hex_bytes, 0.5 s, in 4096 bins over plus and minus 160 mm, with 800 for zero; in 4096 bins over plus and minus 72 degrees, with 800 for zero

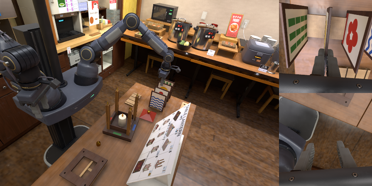R -335 460 427, 0 100 0, 0 0 -100, 42. L 239 613 931, 1 100 2, -45 2 -89, 4. Base. Camera 772, 7 61 79, 99 -11 0

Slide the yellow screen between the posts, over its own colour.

8008008008008008009DA7BE87634F7FF7FB7C6F27800800800
